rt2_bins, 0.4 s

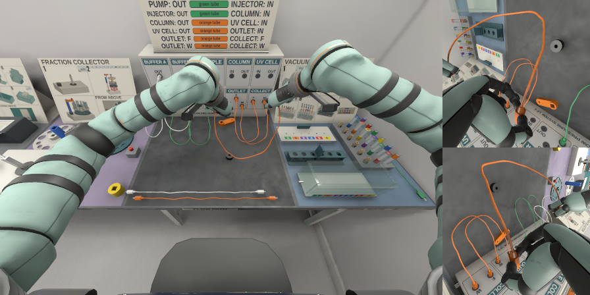R 543 -184 1098, 71 -28 -65, 0 92 -40, 4, tips 15 27 91, 15 49 91, 6 38 52. L 544 17 1071, 71 31 -64, -1 90 43, 4, tips 16 -25 91, 19 -46 92, 6 -38 53. Base. Head 0 46. Camera 125 -1 1390, 62 0 -78, 0 -100 0

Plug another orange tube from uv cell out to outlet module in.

0 127 129 129 128 128 128 255 128 128 128 128 128 128 128 128 128 127 129 129 128 128 128 255 128 128 128 128 128 128 128 128 128 133 126 128 128 128
